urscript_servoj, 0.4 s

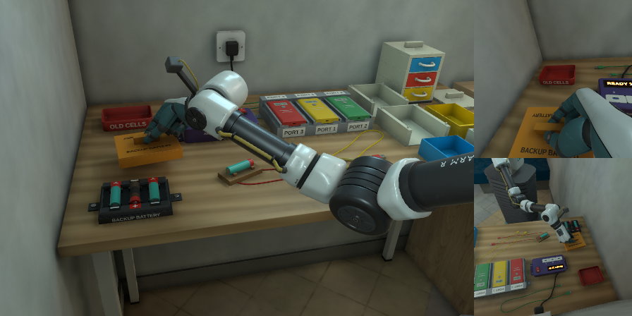R joints 43 30 72 16 -56 71, 694 -488 69, 63 35 -69, 46 -89 -3, 0, tips 14 38 123, 16 60 126, 6 45 63, -10 43 56, -22 42 51. Torso joints 241. Base. Camera 295 198 467, 24 -83 -50, -96 -29 2
servoj([0.7576, 0.5183, 1.2611, 0.2879, -0.9705, 1.2415])
rq_move(255)
set_thumb([0.014, 0.038, 0.123])
set_index([0.016, 0.060, 0.126])
set_middle([0.006, 0.045, 0.063])
set_ring([-0.010, 0.043, 0.056])
set_little([-0.022, 0.042, 0.051])
set_torso([0.241])
set_base([0.000, 0.000, 0.0000])

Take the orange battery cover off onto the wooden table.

servoj([0.7336, 0.4994, 1.2039, 0.2723, -0.8892, 1.2392])
set_thumb([0.022, 0.078, 0.099])
set_index([0.027, 0.012, 0.093])
set_middle([0.006, 0.045, 0.062])
